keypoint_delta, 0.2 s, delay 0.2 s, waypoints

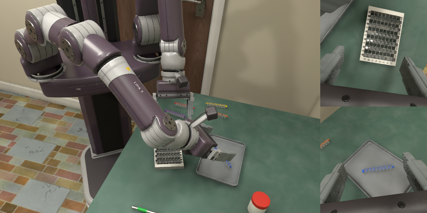R 164 519 457, 73 58 36, 44 0 -90, 94. L 43 527 558, 2 89 -45, -100 -1 -6, 94. Camera 614, 0 65 76, 100 -1 0

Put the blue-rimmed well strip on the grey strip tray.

R483480490499497502501499503 L514479506500500502500499500
